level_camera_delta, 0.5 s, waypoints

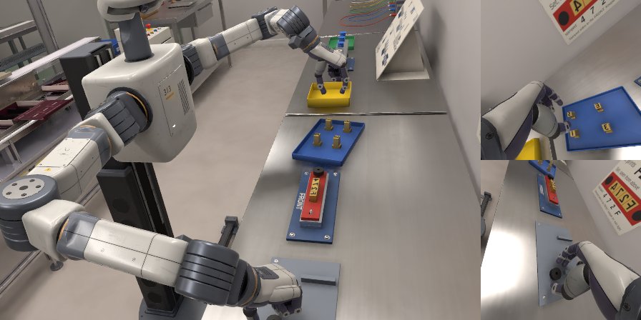R -28 575 449, 0 100 -1, 76 1 65, 39, tips 15 19 124, 24 74 125, 6 74 125, -10 40 66, -22 39 59. L 208 451 1104, 0 100 0, -96 0 27, 22, tips 15 -21 124, 15 -73 125, 6 -43 74, -10 -40 66, -21 -39 60. Base. Camera 612, -7 51 86, 99 14 0

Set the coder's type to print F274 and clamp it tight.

R500514500500500500486t500507500i500491500m500492500r500500500l501500500 L500500500500500500499t500501500i500500500m500500500r500500500l499500499 B500500500
